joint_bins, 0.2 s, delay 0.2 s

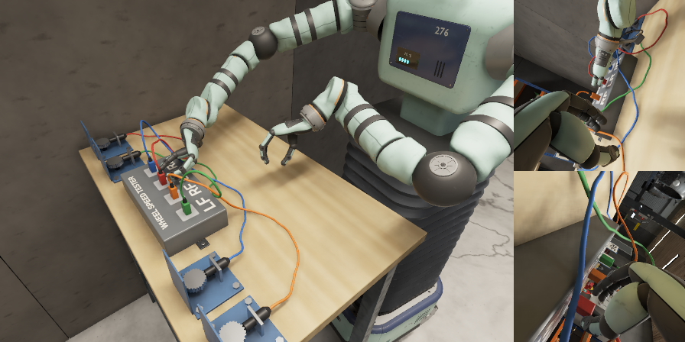R joints 67 45 -81 58 15 28 -27, 695 -155 84, 93 19 -31, -19 98 3, 31, tips 11 19 104, 17 62 105, 4 63 105. L joints 63 20 -70 111 43 -115 104, 456 -46 102, 37 12 -92, -88 35 -31, 30, tips 12 -18 104, 18 -61 105, 3 -61 106. Torso joints 284. Base. Camera 765 490 546, -34 -71 -61, -89 46 -3

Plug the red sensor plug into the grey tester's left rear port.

112 151 147 178 137 98 127 95 128 128 128 128 128 128 128 128 128 128 128 128 128 128 128 128 97 128 128 128 128 128 128 128 128 128 128 128 128 128
